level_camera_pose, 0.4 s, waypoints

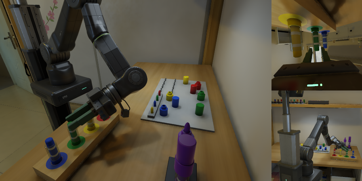R -196 257 340, -81 34 -48, 51 0 -86, 30. Base. Camera 370, -2 44 90, 100 5 0
R451564335419534452551500414030 B500500500

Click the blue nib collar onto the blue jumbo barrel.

R456550338421544457547497412050
